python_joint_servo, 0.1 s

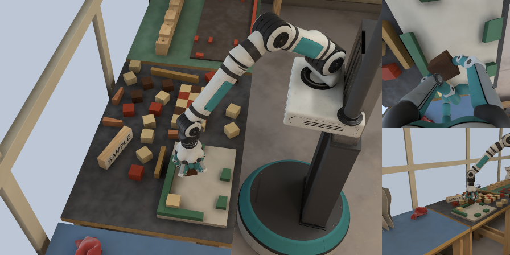R joints -44 46 91 0 43 -71, 481 406 111, -1 -1 -100, -43 90 -1, 39, tips 0 28 100, 31 -9 150, 16 22 109, -16 22 109, -31 -9 150. Torso joints 771. Base. Camera 220 1347 1467, 17 -63 -76, -97 -25 -1
arm.servo_j([-0.769, 0.807, 1.587, -0.008, 0.759, -1.239])
arm.gripper.move(0.039)
arm.move_thumb(0.000, 0.028, 0.100)
arm.move_index(0.031, -0.009, 0.150)
arm.move_middle(0.016, 0.022, 0.109)
arm.move_ring(-0.016, 0.022, 0.109)
arm.move_little(-0.031, -0.009, 0.150)
torso.move(0.771)
base.move(0.000, 0.000, 0.000)

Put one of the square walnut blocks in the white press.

arm.servo_j([-0.820, 0.905, 1.393, 0.001, 0.845, -0.941])
arm.move_index(0.022, -0.008, 0.148)
arm.move_little(-0.022, -0.007, 0.148)
